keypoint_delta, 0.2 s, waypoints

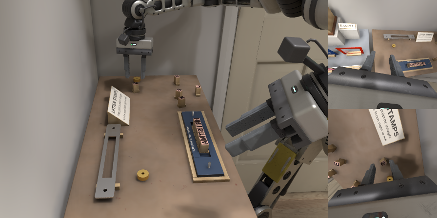R -86 401 887, -1 100 -9, -100 -1 8, 40. L 114 260 355, -73 67 15, 19 0 98, 40. Base. Camera 468, 1 51 86, 100 -2 0

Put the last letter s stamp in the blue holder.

R499500493502501534505502499 L500500500 B500500500
